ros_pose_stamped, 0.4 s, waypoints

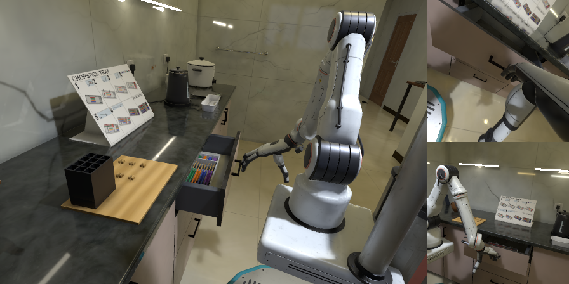R 253 -342 720, -1 1 -100, 100 0 -1, 136, tips 21 -33 164, 30 166 165, 5 167 166, -18 168 161, -40 164 133. Base. Camera 162 647 1309, 31 -85 -42, -92 -37 9
pose: {position: {x: 0.2535, y: -0.3423, z: 0.7203}, orientation: {x: -0.708, y: -0.706, z: -0.001, w: 0.005}}
gripper: {position: 0.1363}
thumb: {thumb_x: 0.0214, thumb_y: -0.0335, thumb_z: 0.1641}
index: {index_x: 0.0299, index_y: 0.1661, index_z: 0.1649}
middle: {middle_x: 0.0049, middle_y: 0.1670, middle_z: 0.1661}
ring: {ring_x: -0.0178, ring_y: 0.1675, ring_z: 0.1607}
little: {little_x: -0.0399, little_y: 0.1638, little_z: 0.1334}
base: {forward: 0.0000, left: 0.0000, turn_left: 0.000}

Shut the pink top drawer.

pose: {position: {x: 0.3459, y: -0.3223, z: 0.7212}, orientation: {x: -0.706, y: -0.708, z: -0.002, w: 0.000}}
thumb: {thumb_x: 0.0213, thumb_y: -0.0336, thumb_z: 0.1640}
index: {index_x: 0.0299, index_y: 0.1665, index_z: 0.1643}
middle: {middle_x: 0.0061, middle_y: 0.1718, middle_z: 0.1643}
ring: {ring_x: -0.0179, ring_y: 0.1674, ring_z: 0.1606}
little: {little_x: -0.0396, little_y: 0.1644, little_z: 0.1329}
base: {forward: 0.0001, left: 0.0000, turn_left: 0.000}
